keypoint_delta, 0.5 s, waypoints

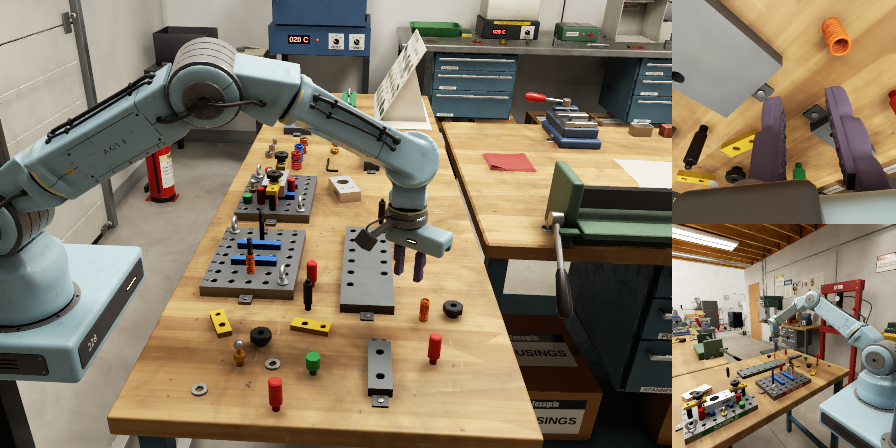R 121 518 859, -1 100 0, 80 0 -59, 26. Base. Camera 600, 1 45 89, 100 -2 0

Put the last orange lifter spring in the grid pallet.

R534534488504501505498500497 B500500500
